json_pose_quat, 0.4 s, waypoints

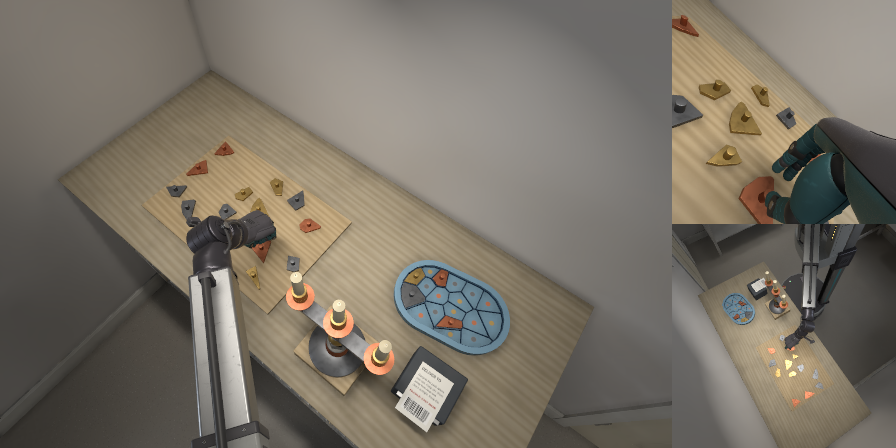R 463 696 65, 1 0 -100, 98 22 1, 20, tips 15 30 122, 24 65 123, 6 66 123, -9 31 78, -18 32 70. Base. Camera 307 217 971, 32 37 -87, 76 -65 1
{"arm": {"position": [0.463, 0.696, 0.065], "rotation": [0.001, 0.625, 0.781, 0.003], "gripper": 0.020, "thumb": [0.015, 0.030, 0.122], "index": [0.024, 0.065, 0.123], "middle": [0.006, 0.066, 0.123], "ring": [-0.009, 0.031, 0.078], "little": [-0.018, 0.032, 0.070]}, "base": [0.000, 0.000, 0.000]}

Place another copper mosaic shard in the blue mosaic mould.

{"arm": {"position": [0.461, 0.692, 0.033], "rotation": [0.000, 0.624, 0.781, 0.003], "gripper": 0.021, "index": [0.023, 0.065, 0.123], "little": [-0.018, 0.032, 0.071]}}
